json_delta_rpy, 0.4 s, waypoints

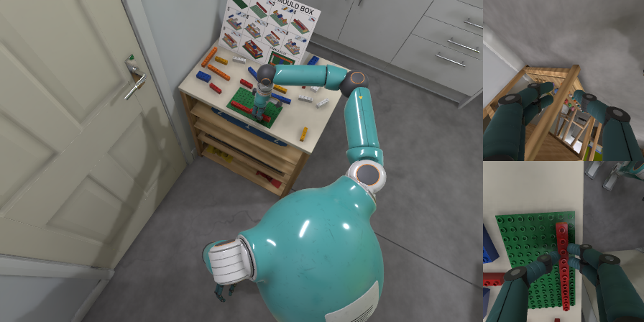R 571 -157 802, -2 3 -100, -52 85 4, 9, tips 0 -14 144, 12 13 146, -12 13 146. L 7 320 234, -68 31 -66, 1 -90 -43, 30, tips 0 24 146, 12 -23 147, -12 -23 147. Base. Camera 25 257 1828, 35 -21 -91, -48 -88 2

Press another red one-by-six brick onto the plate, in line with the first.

{"right": {"position": {"x": 0.9, "y": 0.0, "z": -9.4}, "grip": 0.00, "thumb": {"thumb_x": 0.0, "thumb_y": 23.3, "thumb_z": -12.7}, "index": {"index_x": 0.0, "index_y": -20.9, "index_z": -10.0}, "middle": {"middle_x": 0.0, "middle_y": -20.9, "middle_z": -10.0}}, "left": {"position": {"x": -0.1, "y": 0.1, "z": -0.1}, "thumb": {"thumb_x": 0.0, "thumb_y": 0.0, "thumb_z": -0.7}, "index": {"index_x": 0.0, "index_y": 0.1, "index_z": -0.4}, "middle": {"middle_x": 0.0, "middle_y": 0.1, "middle_z": -0.4}}, "base": {"forward": 0.0, "left": -0.1, "turn_left": 0.0}}
